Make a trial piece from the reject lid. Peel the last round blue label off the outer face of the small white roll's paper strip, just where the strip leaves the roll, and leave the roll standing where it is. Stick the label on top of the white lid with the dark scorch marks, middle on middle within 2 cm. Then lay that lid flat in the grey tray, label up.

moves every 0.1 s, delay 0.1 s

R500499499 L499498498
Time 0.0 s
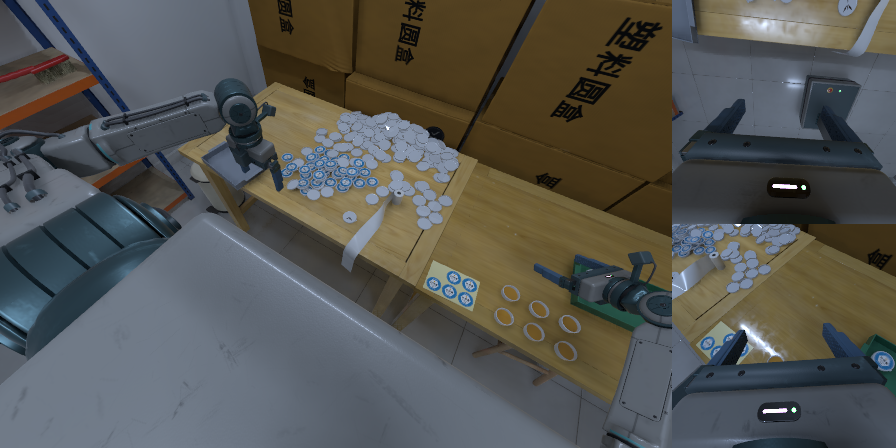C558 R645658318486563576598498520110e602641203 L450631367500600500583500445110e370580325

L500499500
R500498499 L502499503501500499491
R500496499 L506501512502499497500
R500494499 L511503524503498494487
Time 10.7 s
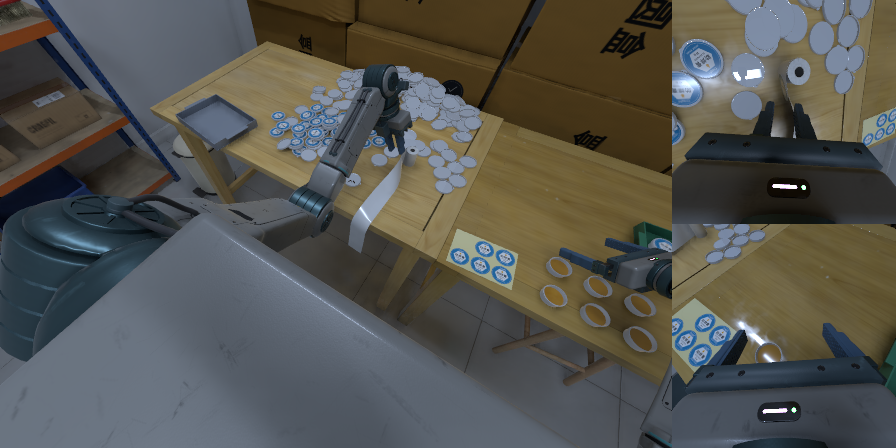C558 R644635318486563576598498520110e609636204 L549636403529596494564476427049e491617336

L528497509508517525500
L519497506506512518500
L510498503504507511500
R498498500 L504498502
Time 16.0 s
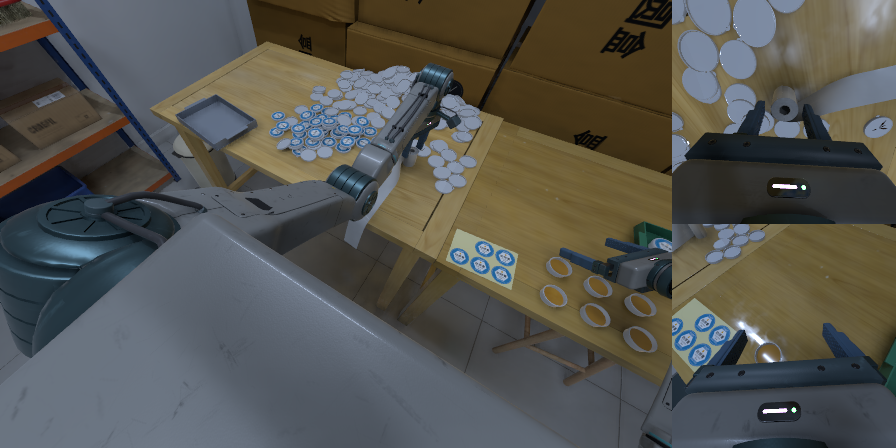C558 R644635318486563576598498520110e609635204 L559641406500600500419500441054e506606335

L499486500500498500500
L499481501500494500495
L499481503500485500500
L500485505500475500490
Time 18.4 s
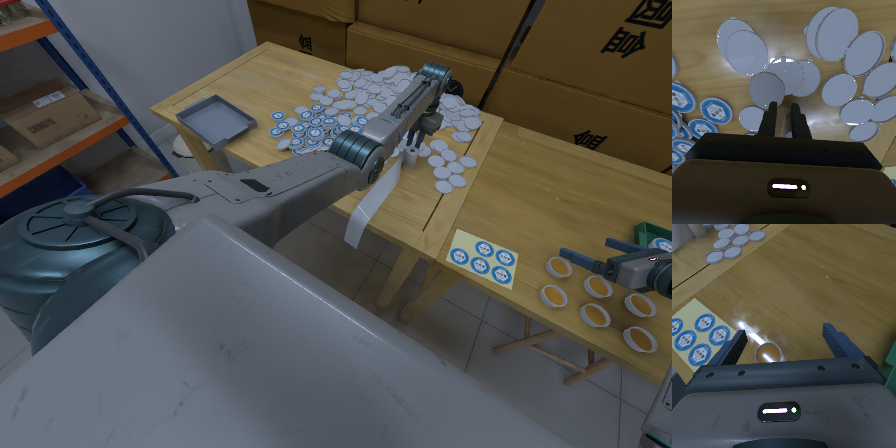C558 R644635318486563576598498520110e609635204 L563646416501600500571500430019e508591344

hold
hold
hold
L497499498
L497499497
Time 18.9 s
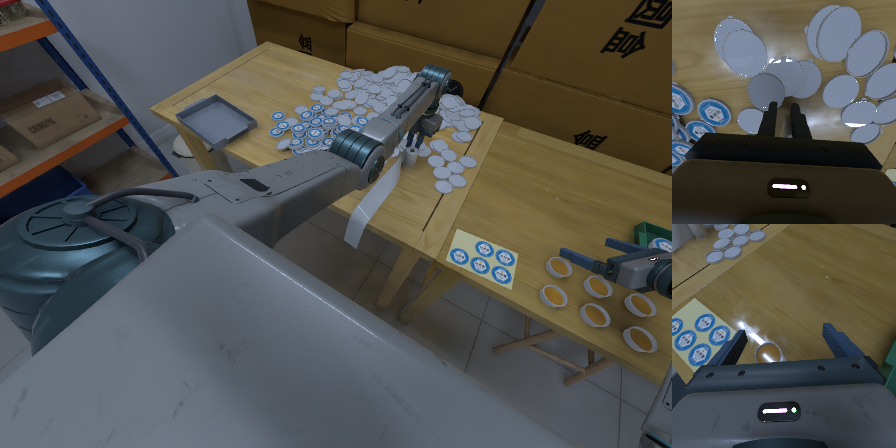C558 R644635318486563576598498520110e609635204 L563647417500600500571500430019e508591344

L495499495
L494498494
L493499493
L493499494
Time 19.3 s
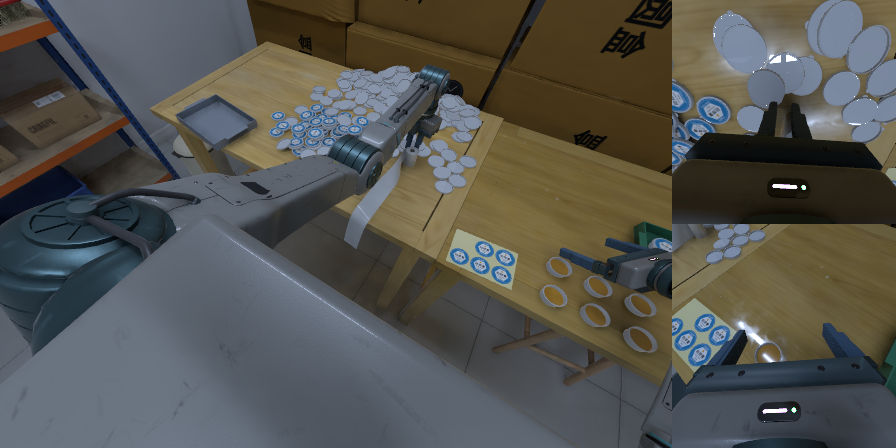C558 R644635318486563576598498520110e609635204 L561647415500600500571500430019e507595342

hold
L496499497
hold
hold
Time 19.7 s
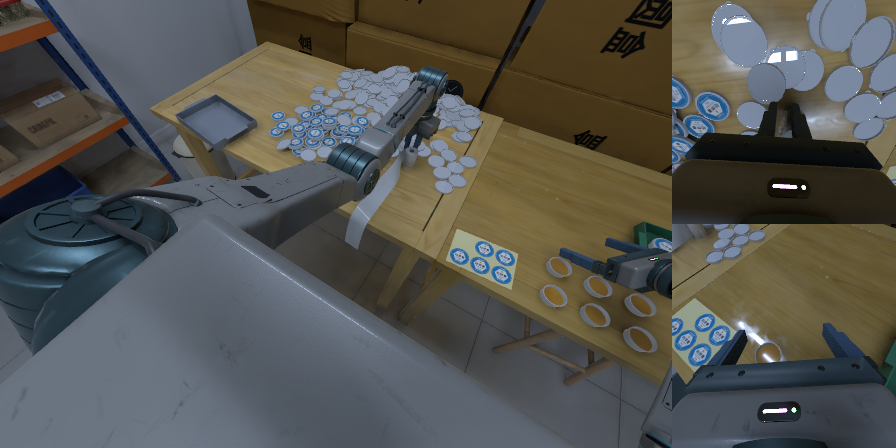C558 R644635318486563576598498520110e609635204 L560647414500600500571500430019e506597341

hold
L499498499500500500481
hold
hold
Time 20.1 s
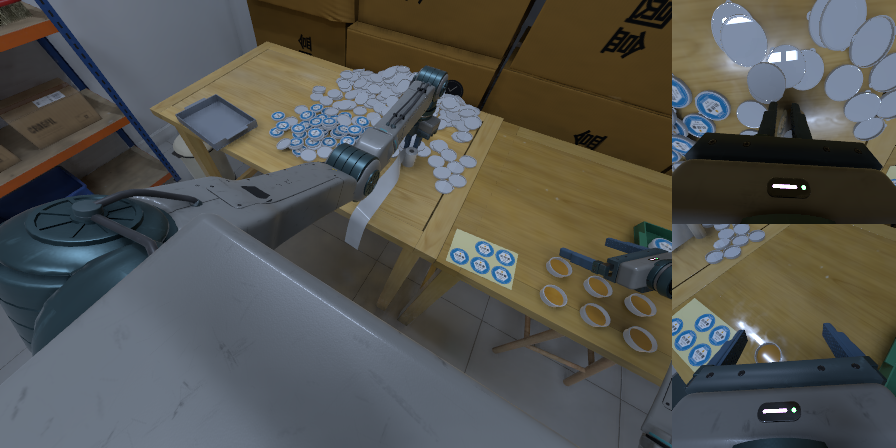C558 R644635318486563576598498520110e609635204 L560647414500600500571500430019e506597341

hold
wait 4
L498499499500499500500
L497499500500496500500
L496499501500492500500
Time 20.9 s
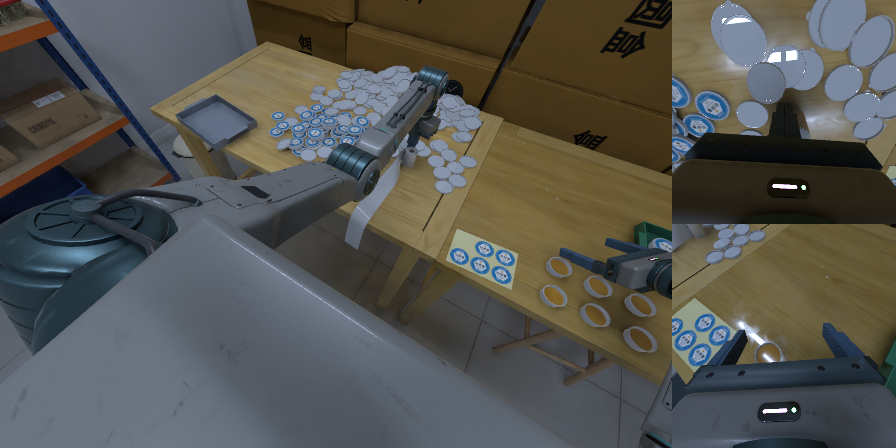C558 R644635318486563576598498520110e609635204 L560647414500600500572500430000e506597341

L495499502500486500500
L494498502500482500500
L493498502500479500500
L492498502500478500500
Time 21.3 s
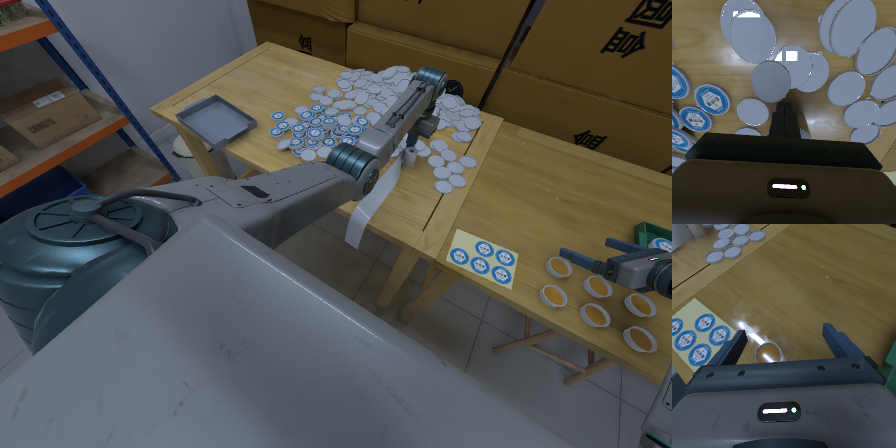C558 R644635318486563576598498520110e609635204 L559647415500600500581500441000e505597342

L492499502500477500500
L491499502500477500500
L490499502500477500500
L489498502500479500500
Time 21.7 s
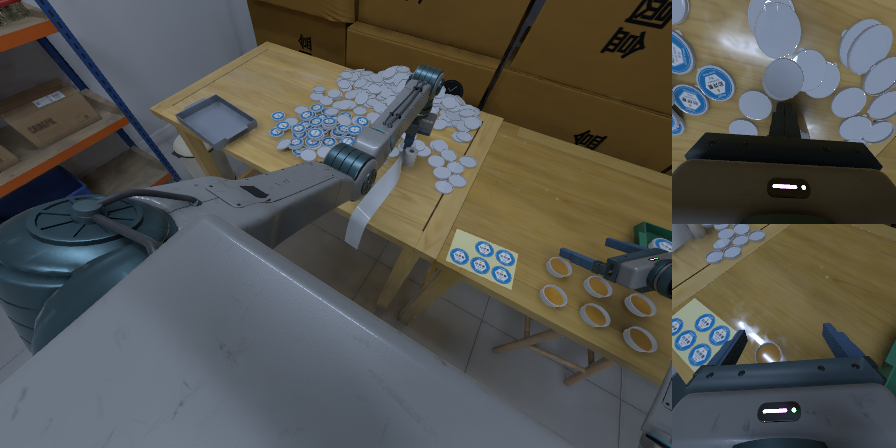C558 R644635318486563576598498520110e609635204 L558647416500600500592500460000e504598342

L487497502500480500500
L485495501500483500500
L483490501500485500500
L483484501500488500500
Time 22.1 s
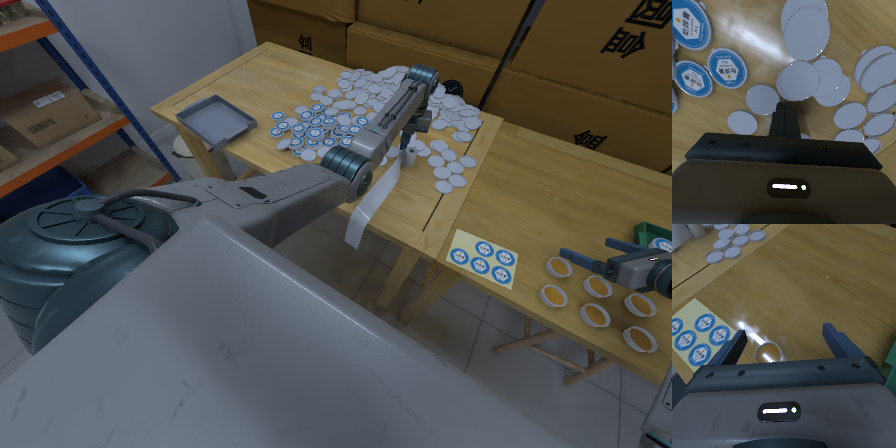C558 R644635318486563576598498520110e609635204 L554646416500600500598500481000e502600342

L483477500500492500500
L486474500
L489476500500498500500
L493481500
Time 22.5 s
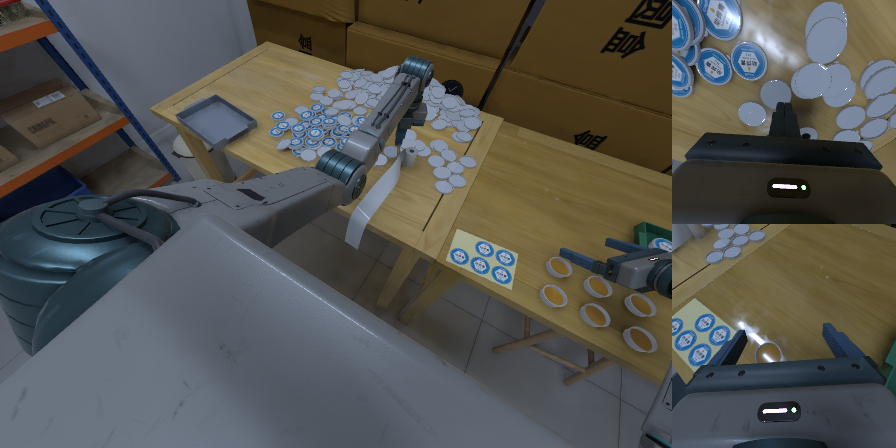C558 R644635318486563576598498520110e609635204 L549640417500600500600500491000e499602343

L496488500
hold
hold
hold
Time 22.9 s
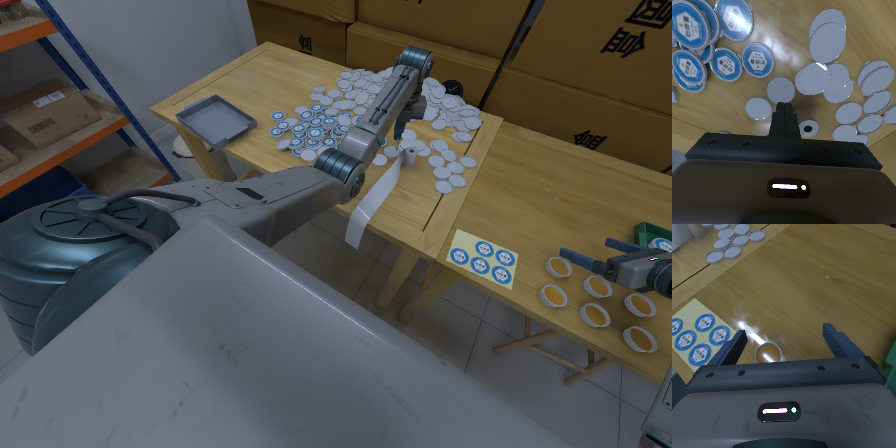C558 R644635318486563576598498520110e609635204 L548636417500600500600500492000e499602343

hold
L497498498501501500500
L496499496502504501500
L491499493505509502500
L487499489509515504500
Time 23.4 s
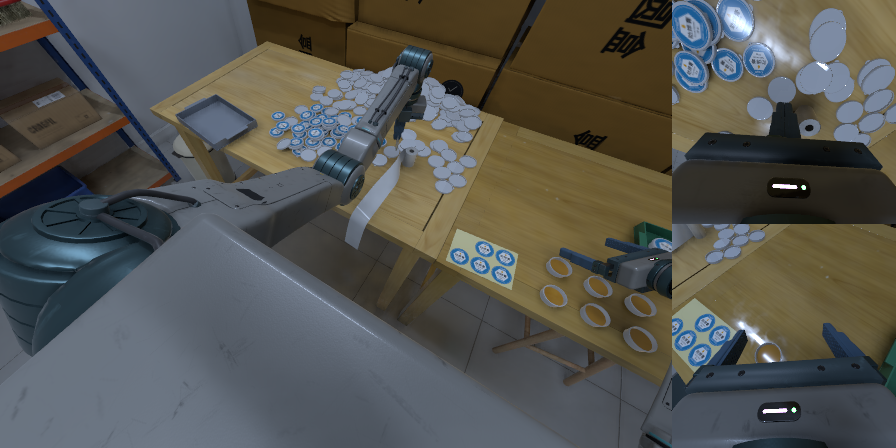C558 R644635318486563576598498520110e609635204 L547636416499600502599501488000e499604342

L482499484513521505500
L478500480516526507500
L475499478518530508500
L474499477519532509500
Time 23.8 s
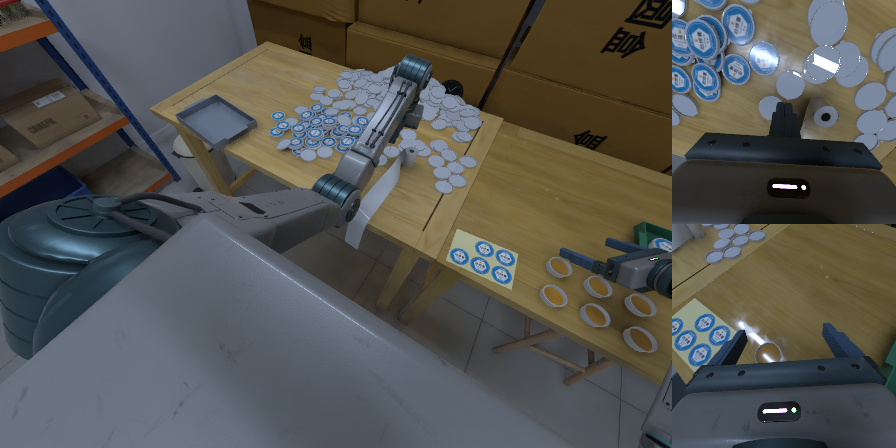C558 R644635318486563576598498520110e609635204 L541636411496598518593510465000e496617332

L474499476519533509500
L473499476519533509500
L474499476519533509500
L475498476520533509500
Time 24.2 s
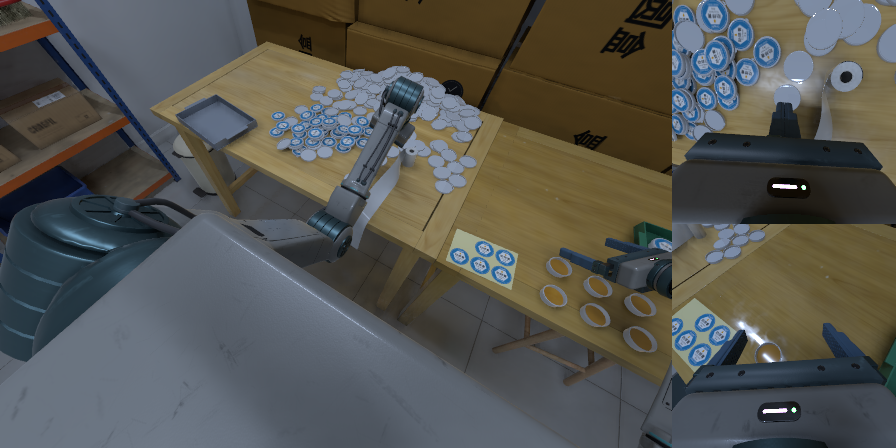C558 R644635318486563576598498520110e609635204 L535636405497593537577526441000e493628322

L475498476520533509500
L475498475520533509500
L476498475520533509500
L477497475520533509500
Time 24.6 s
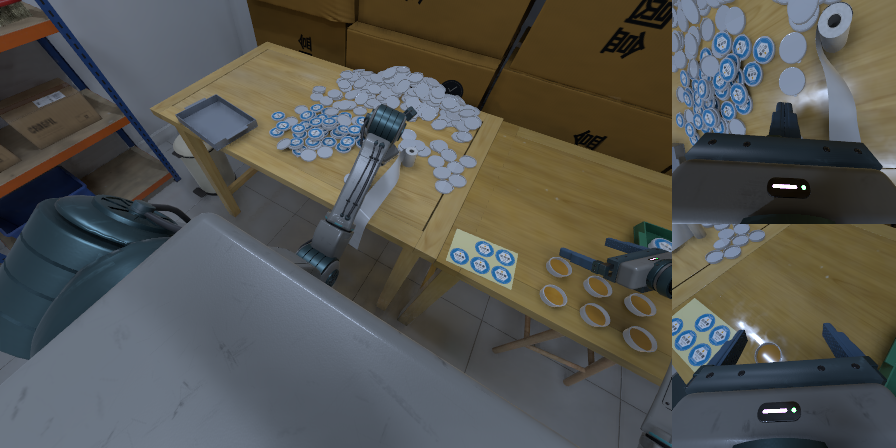C558 R644635318486563576598498520110e609635205 L526636397507582557546548425000e483643303

L478497475520533509500
L478497475519532509500
L481497476517529508500
L484498479514525506500
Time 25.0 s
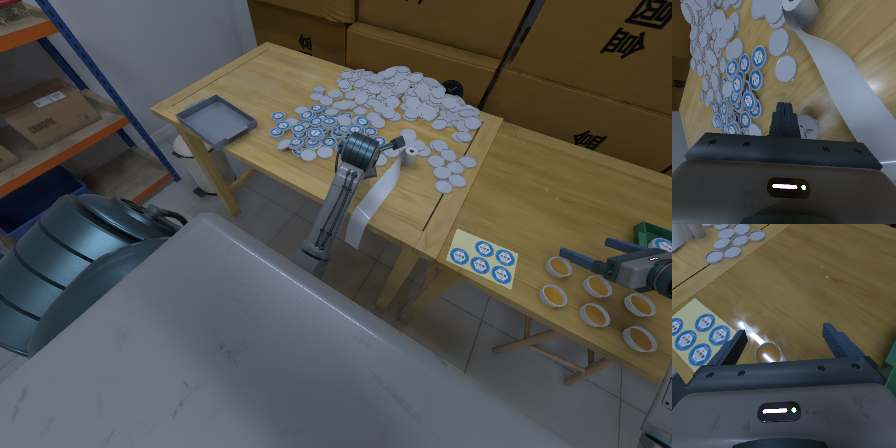C558 R644635318486563576598498520110e609635205 L521636390520571567518565426000e473649293

L488498485511518504500
L492499490507512503500
hold
hold
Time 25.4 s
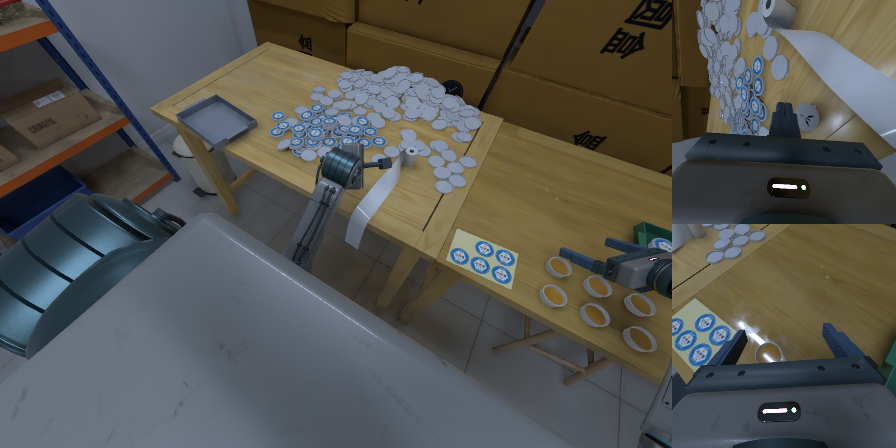C558 R644635318486563576598498520110e609636205 L517635386530565570500574432000e460652286

hold
hold
L499502500
L499507500
L500515501
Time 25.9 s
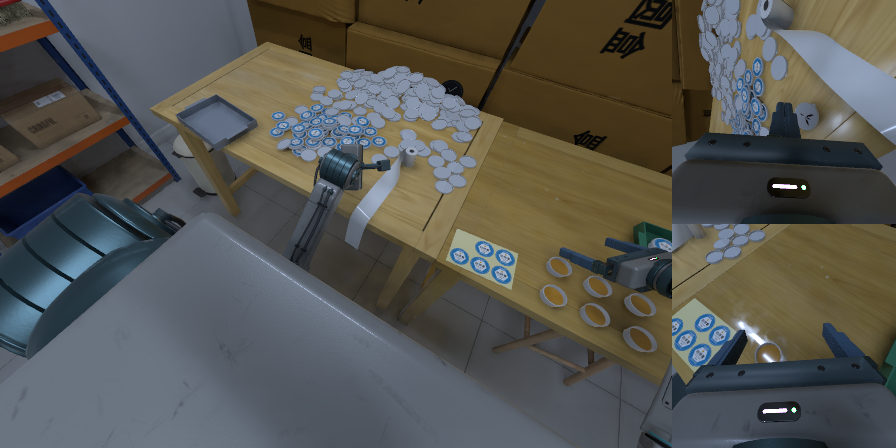C558 R644635318486563576598498520110e609636205 L517636385530564570499574433000e459652285

L501522502
L501524502
L501522501
L500516500
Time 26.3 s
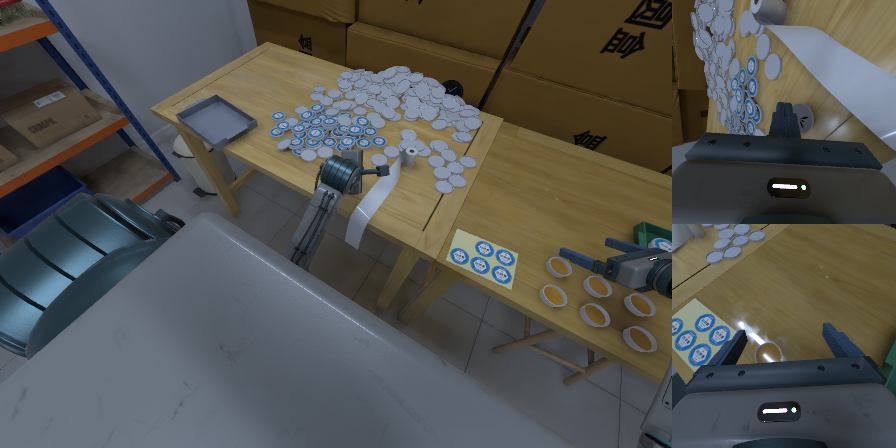C558 R644635318486563576598498520110e609636205 L518642386530564570499574433000e457653283

L500511499500500500514
L499505500500500500512
hold
L499500500
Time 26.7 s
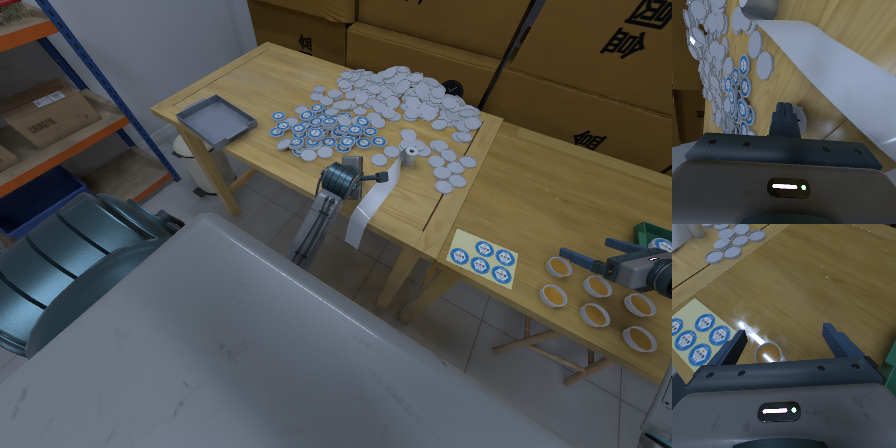C558 R644635318486563576598498520110e609636205 L518646386530564570499574433011e456653281

hold
L501499499
L503498499
L506498498
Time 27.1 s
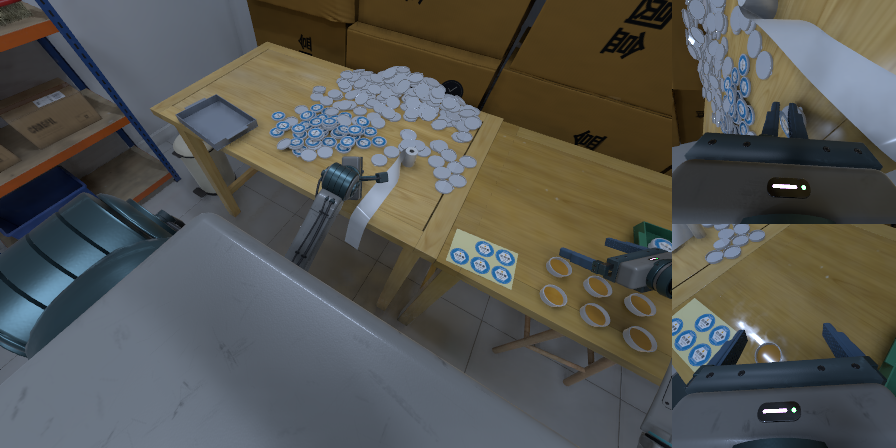C558 R644635318486563576598498520110e609636205 L518646386530564570499574433012e457653281

L508498498
L508499497
L506499498
L503499498
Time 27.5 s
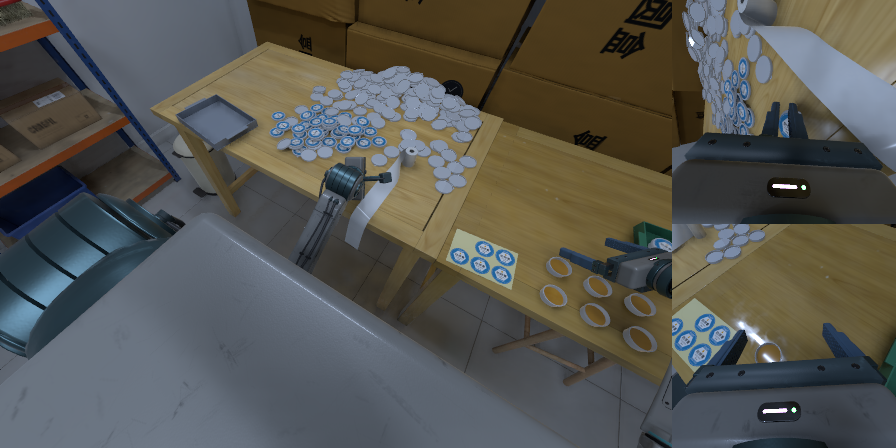C558 R644635318486563576598498520110e609636205 L520646386530564570499574433012e460653280

L501499499
hold
hold
hold
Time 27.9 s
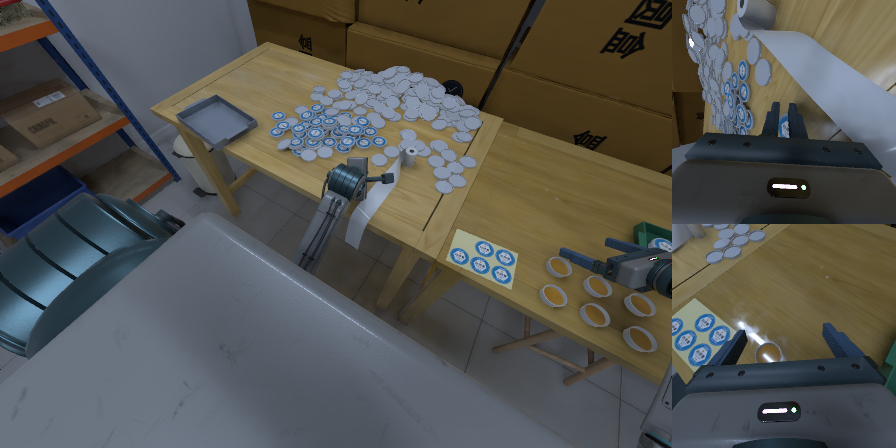C558 R644635318486563576598498520110e609636205 L521646385530564570499574433012e461653280

hold
L494498501497499499495
L489498504493497498488
L482500507490496498500
L477503510490495498500
L480506509
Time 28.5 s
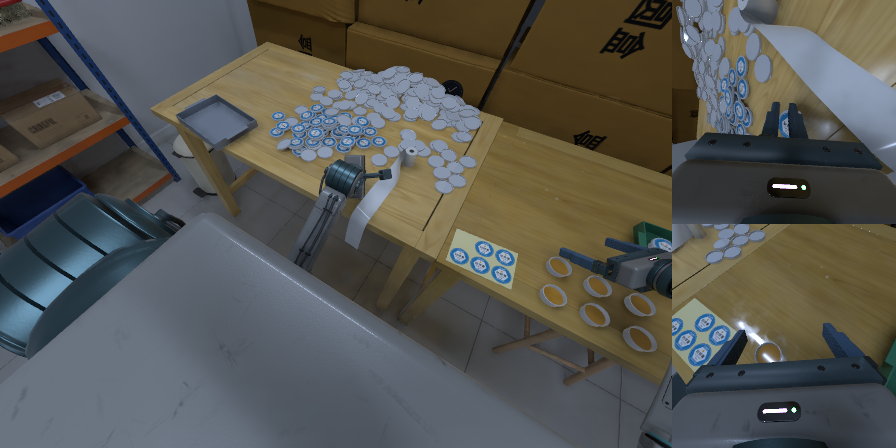C558 R644635318486563576598498520110e609636205 L518646387529569567502569428000e456652286

L486508506496498499500
L492509502
L496509500
L498506500
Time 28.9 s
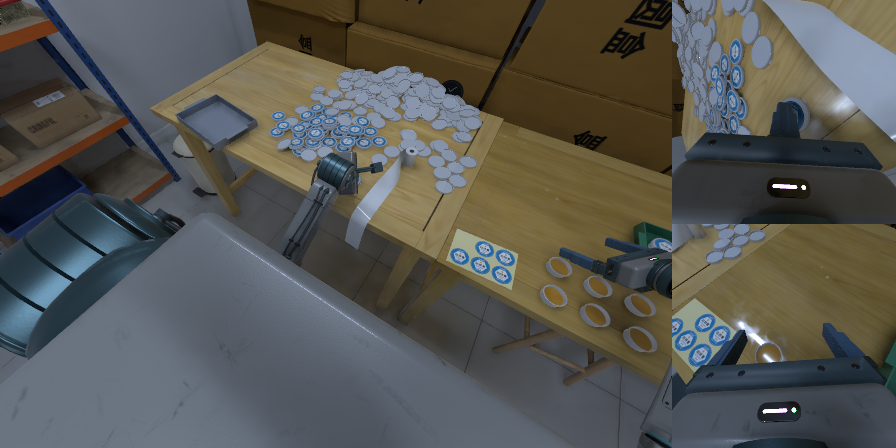C558 R644635318486563576598498520110e609635205 L514648388529571564504566425000e452652289

L499504500
L499504500
hold
hold
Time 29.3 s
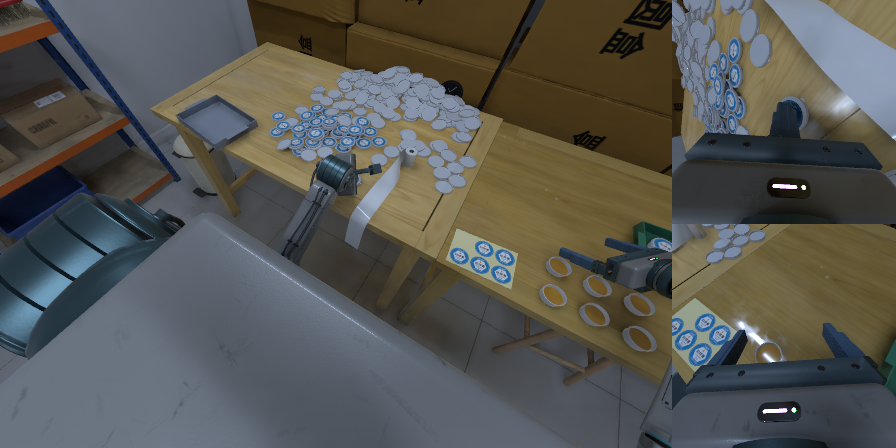C558 R644635319486563576598498520110e609636205 L514649389529571564505566425000e451652289

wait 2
L499502500
L499500500
L500494500
L501486501499500500514
L505475502499501501509
L510467504498503502519
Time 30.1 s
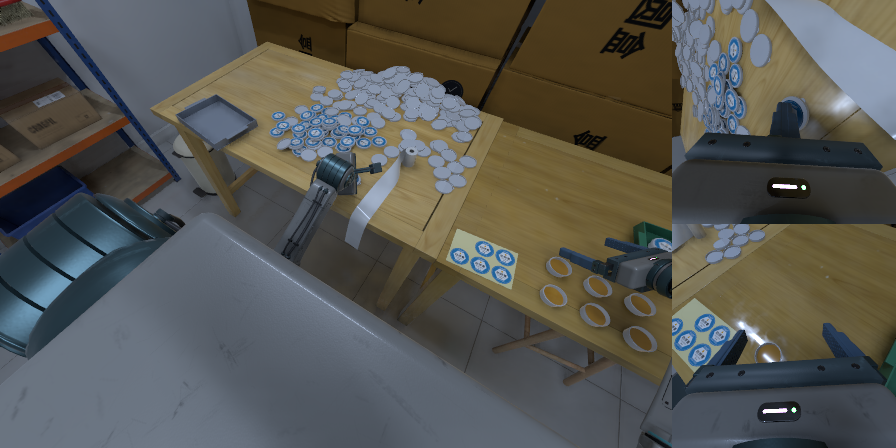C558 R644635318486563576598498520110e609635205 L514647389529572564505565424000e452652290

L519466507496507505500
L528470510493512508513
L538479514489518513500
L545488516485522516527
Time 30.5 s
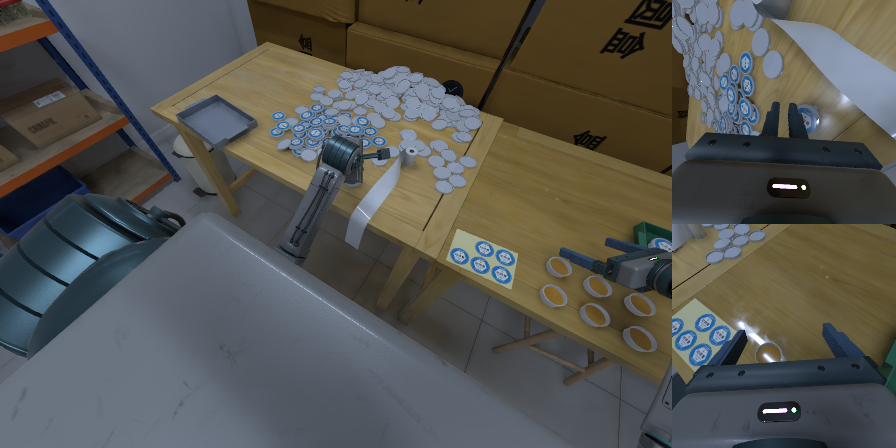C558 R644635318486563576598498520110e609636205 L520638391529576558495562422016e464648301

L550494517483526519500
L552497517482528520508
L552498517482529520500
L551498517482529520507
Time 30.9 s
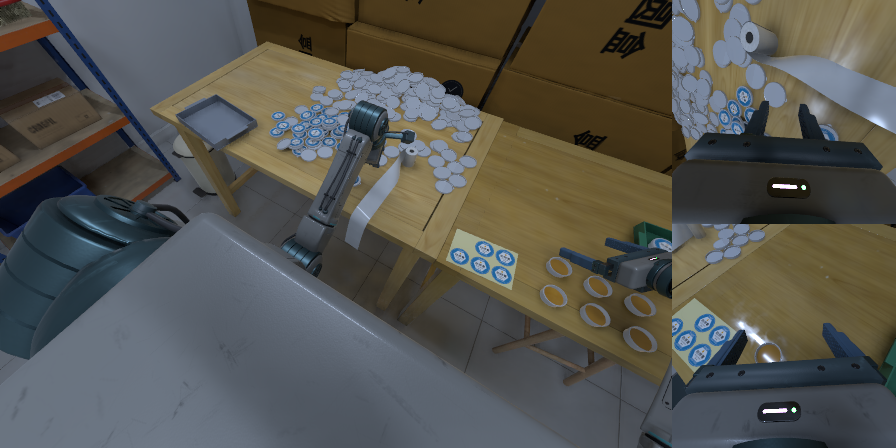C558 R644635318486563576598498520110e609636205 L533637396526588539467546418043e478640313

L550498517482528520500
L548497516482527519505
L542497515484524517500
L535497512487521514500
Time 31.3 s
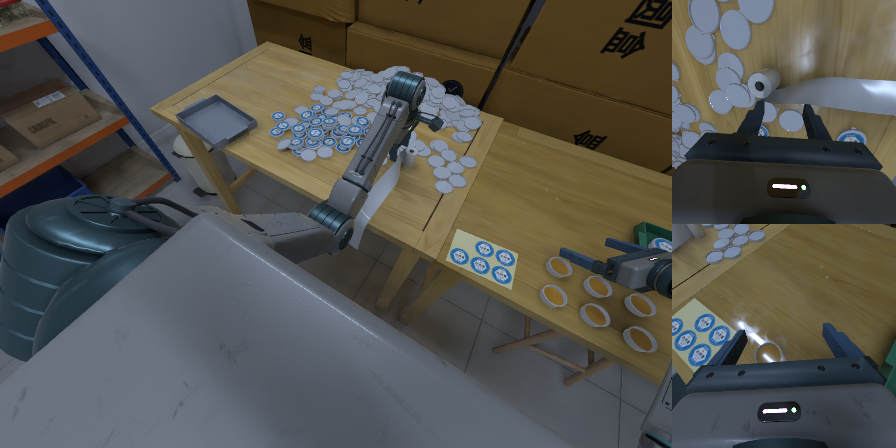C558 R644635318486563576598498520110e609635204 L549637401513598514435520426055e496623327

L524497508491515510500
L515497505494510507500
hold
L503498501
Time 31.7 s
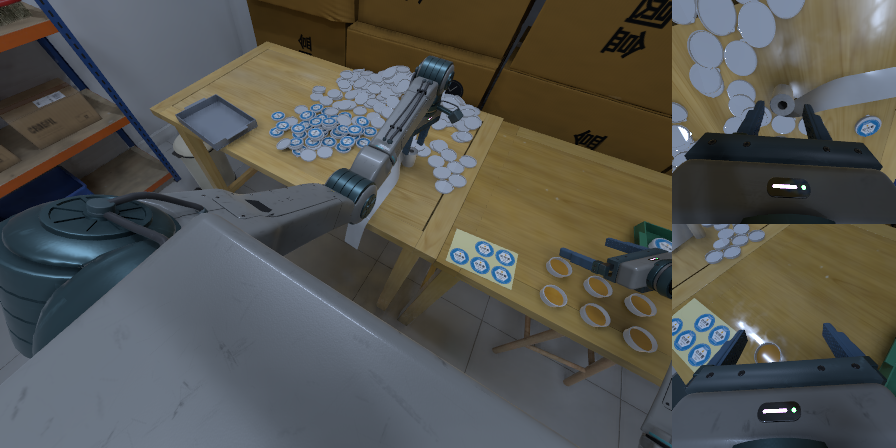C558 R644635318486563576598498520110e609635204 L559636405500600500420500440055e506605335

L500499500500501500500
hold
L499499500
hold
hold
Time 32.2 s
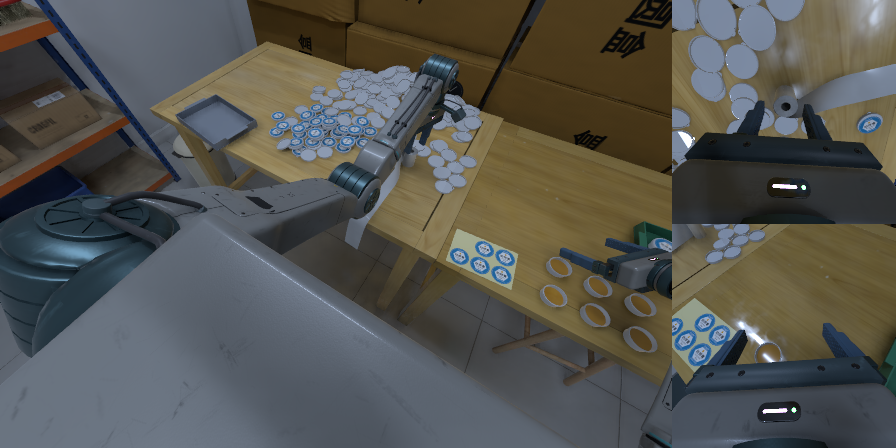C558 R644635318486563576598498520110e609635204 L560636405500600499419499441055e507605336

L498501500
L497504499500500500497
L496509499
L497513499
L497513500501500499500
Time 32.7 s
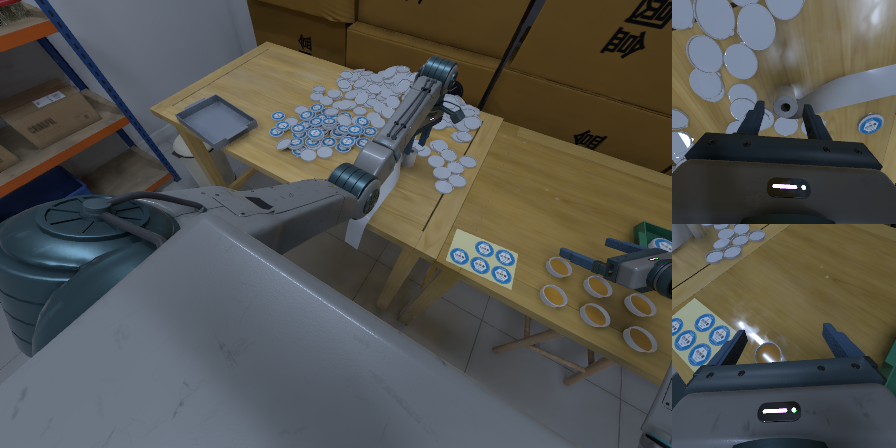C558 R644635318486563576598498520110e609635204 L560638405500600499419499441054e506605335

L498511499501500499486
hold
L499503499500499500500
L499503499499497500500
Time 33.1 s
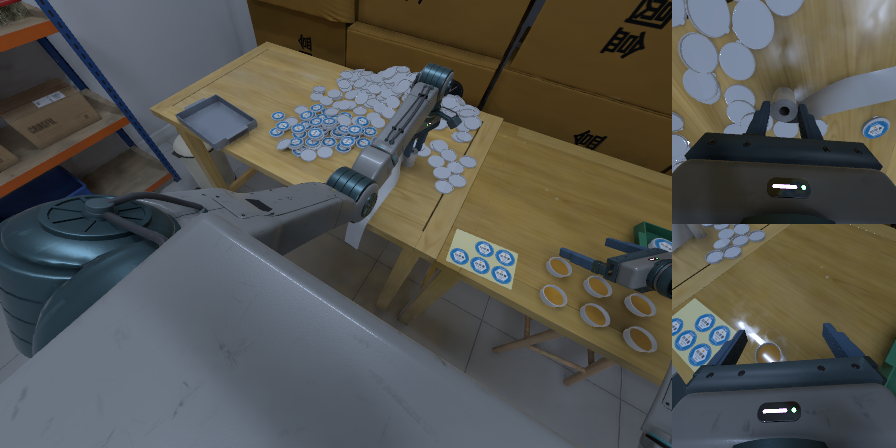C558 R644635318486563576598498520110e609635204 L559641405501600500419501441039e506607335

L499502499499492500500
L499501500500483500500
L499501500500474500500
L499501501500466500500
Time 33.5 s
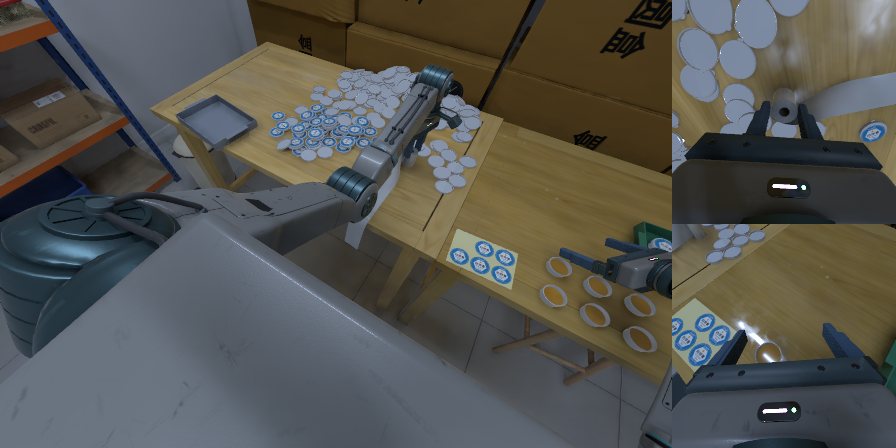C558 R644635318486563576598498520110e609635204 L559641405500600500424500435039e506607335

L499501501500461500500
L499500501500458500500
L499500501500458500500
L499500500500458500500
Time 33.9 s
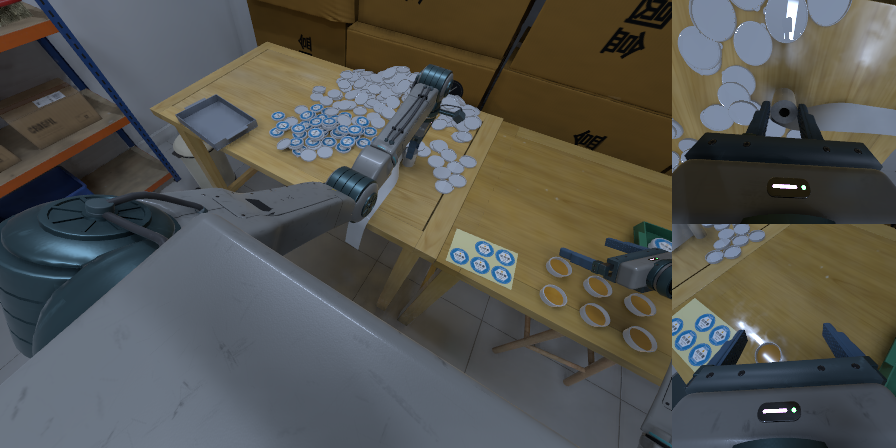C558 R644635318486563576598498520110e609635204 L559642406500600500458500409039e506607335

L499499500500458500500
L499499500500457500500
L499499500500458500500
L499499501500459500500
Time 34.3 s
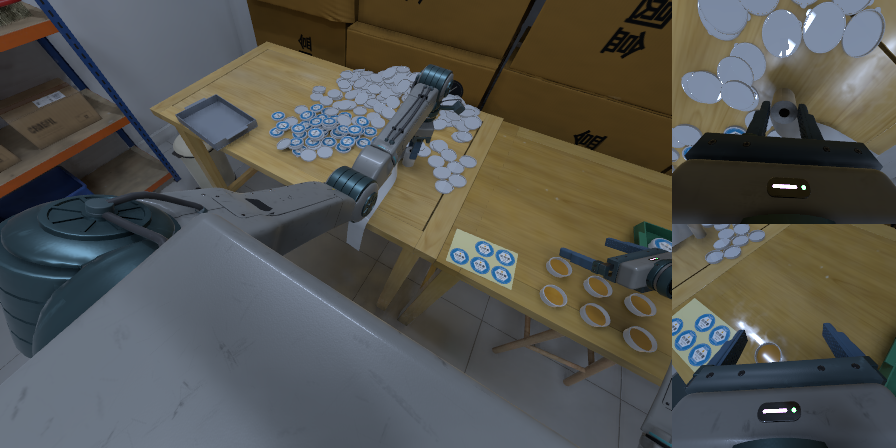C558 R644635318486563576598498520110e609635204 L559642406500600500502500400039e506607335

L499499500500462500500
L499499500500469500500
L499499500500478500515
hold
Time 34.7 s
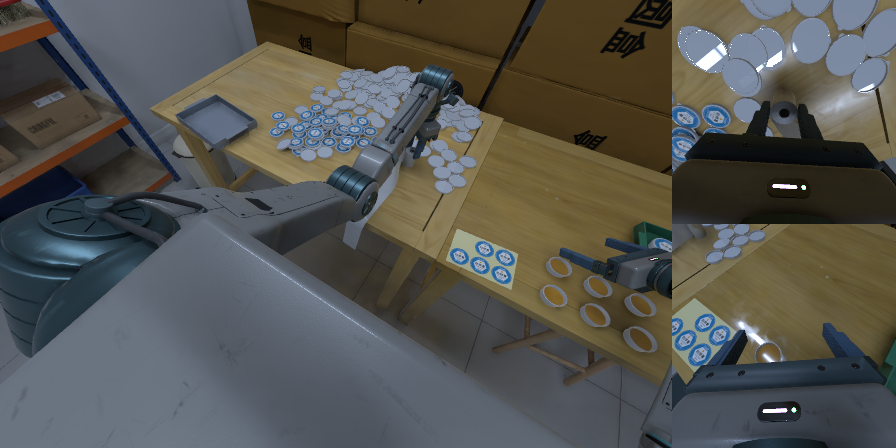C558 R644635318486563576598498520110e609635204 L559642406500600500540500408039e506606335

L499499500500494500500
hold
hold
hold
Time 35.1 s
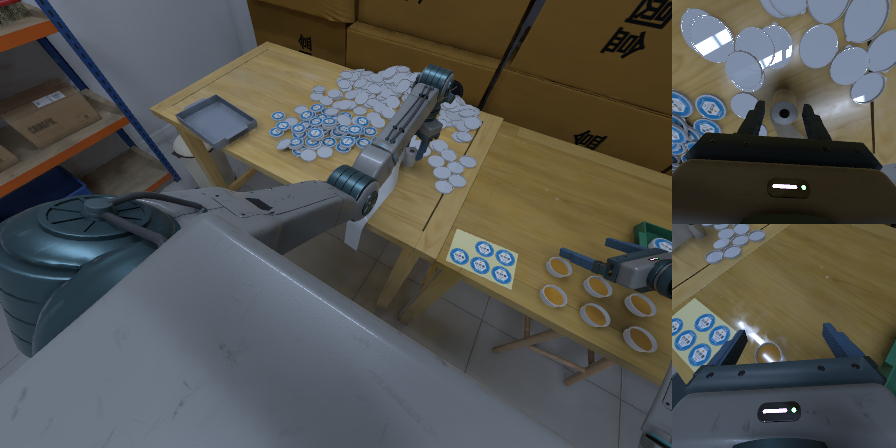C558 R644635318486563576598498520110e609635204 L559642406500600500547500412054e506606335

hold
hold
hold
hold
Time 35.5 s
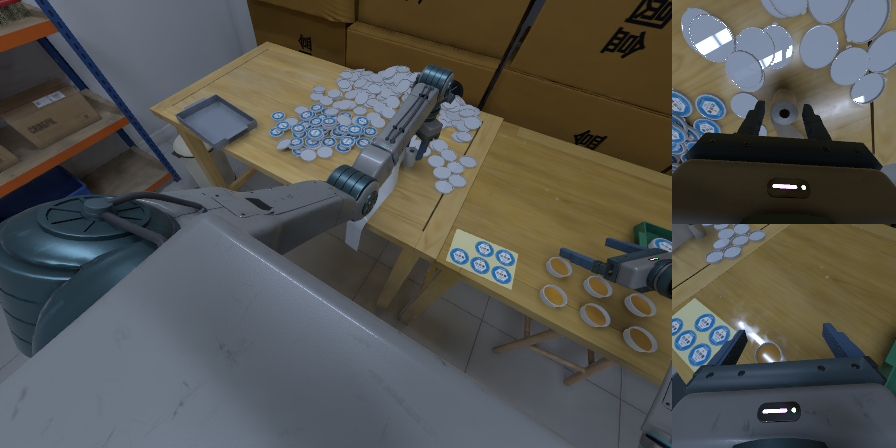C558 R644635318486563576598498520110e609635204 L559642406500600500547500412054e506606335

L499496499
L498494499
L498488499500500499500
L496483499501498498503
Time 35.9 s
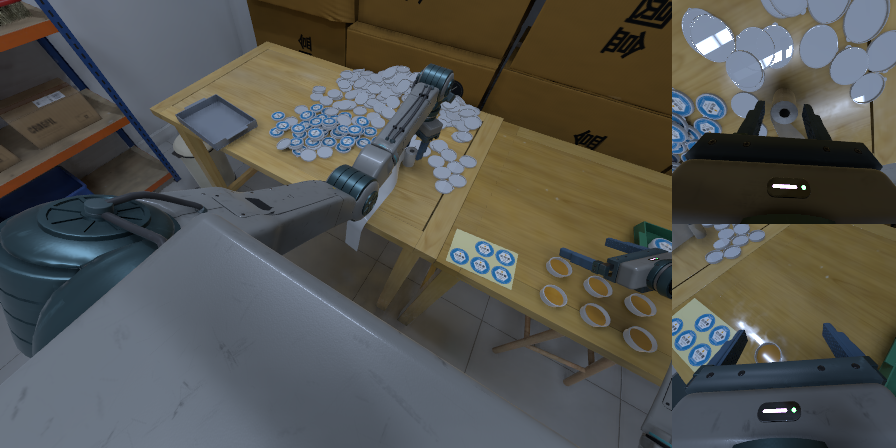C558 R644635318486563576598498520110e609635204 L559641406500600500547500412054e506606335

L490479497503495497500
L483479494506491495505
L472484489510486492500
L463490486514481489509
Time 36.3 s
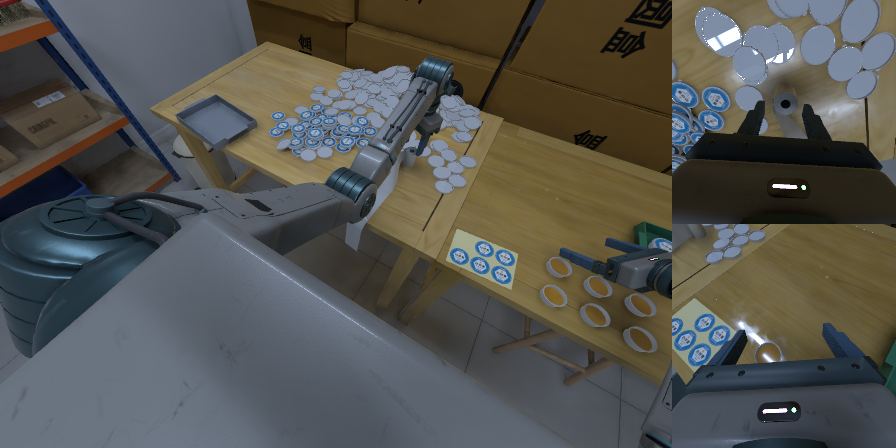C558 R644635318486563576598498520110e609635204 L557636405502600503551501414054e504609334

L454497483517477487500
L449500481519475486503
L446502480520473485500
L445503479520473484504
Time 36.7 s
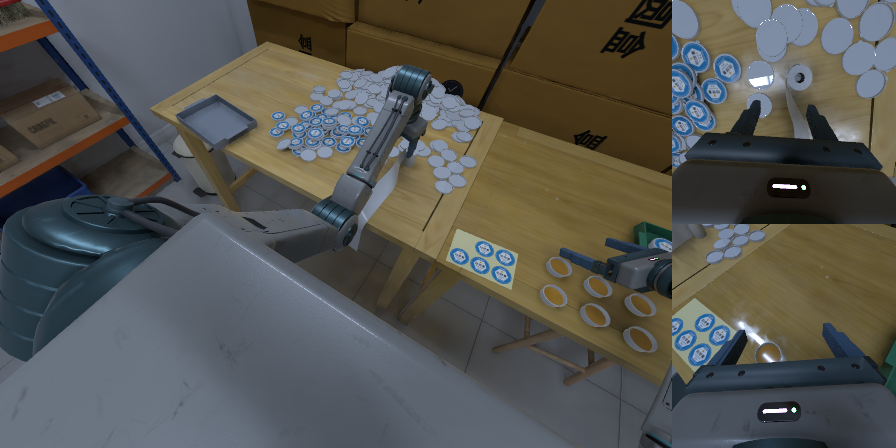C558 R644635318486563576598498520110e609635204 L545634401512597521569507428066e494625325

L444503480520472484500
L444503480520473485503
L447505480519475486500
L450508481517477487500
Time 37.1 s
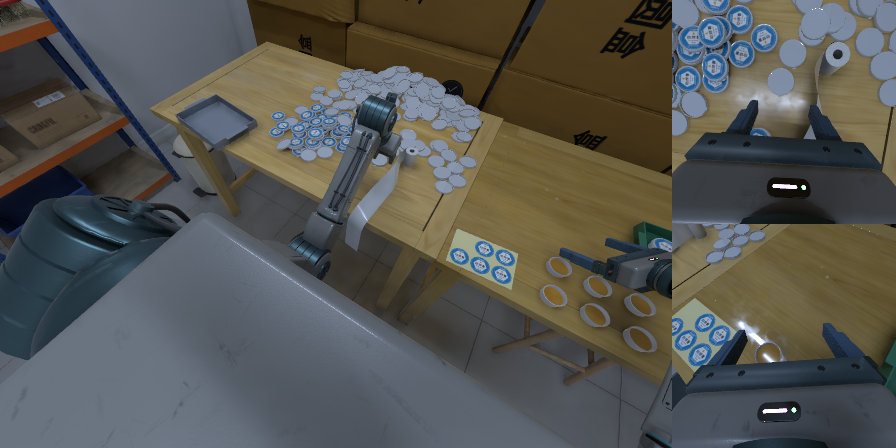C558 R644635318486563576598498520110e609635205 L527636394518586548590506456073e475644305

L458512484513482490500
L466515487510487492500
L477514492
L486512495503496498500
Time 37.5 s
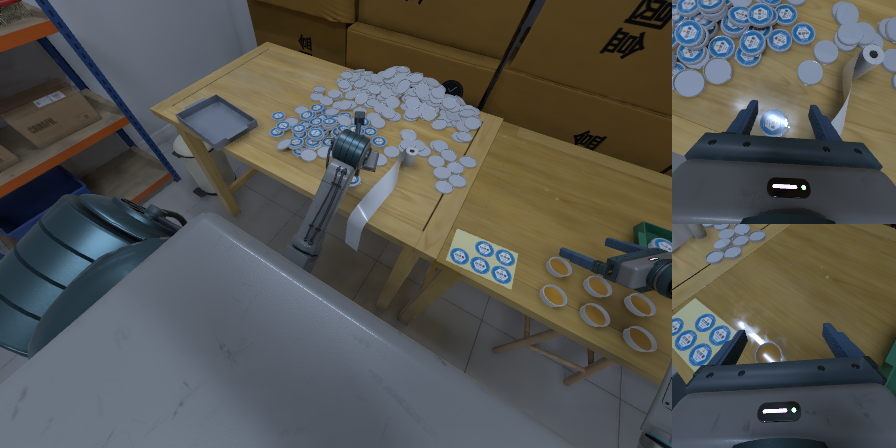C558 R644635318486563576598498520110e609636205 L514640390517576563597500474073e462650293

L493507497
hold
hold
hold
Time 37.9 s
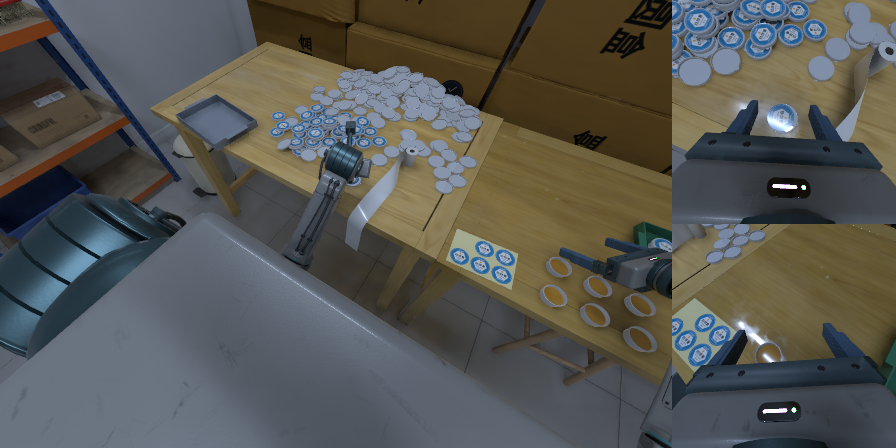C558 R644635318486563576598498520110e609636205 L512642389516574565597500476073e460651291

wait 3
L500499500
hold
hold
L500501499500497500500
L499504499500492500500
L499510498501484500500
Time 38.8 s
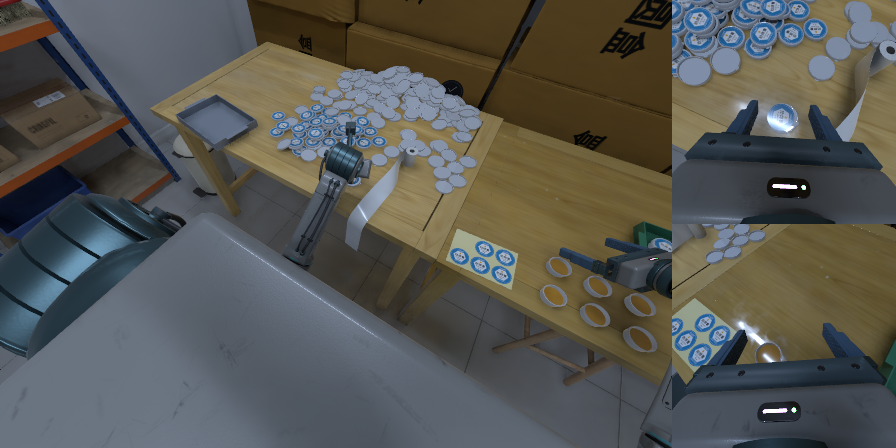C558 R644635318486563576598498520110e609636205 L512642389515575565597500478073e462651290

L498515498501478500500
L498518497501479500500
L498518498500483500500
L498515498500490500500
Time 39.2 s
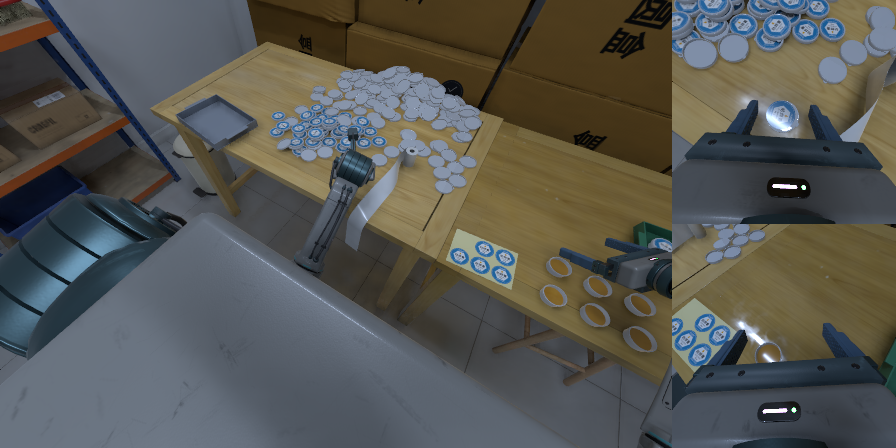C558 R644635318486563576598498520110e609636205 L512647388502574567600500498073e469651285

L499510499500495500471
L499506500
L499502500
hold
